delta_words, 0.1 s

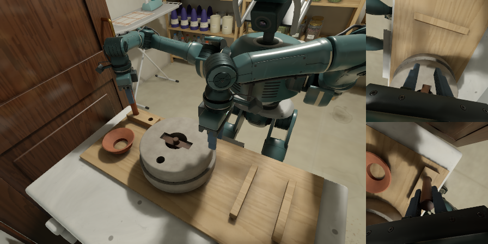R -244 467 672, 0 100 0, -15 0 99, 22. L 56 424 385, -1 100 1, -51 0 -86, 33. Base. Camera 588, -5 67 74, 100 8 0

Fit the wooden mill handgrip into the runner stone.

R right 0 tipaway 0 close 22 L right 50 up 8 near 9 tipaway 0 B500500500
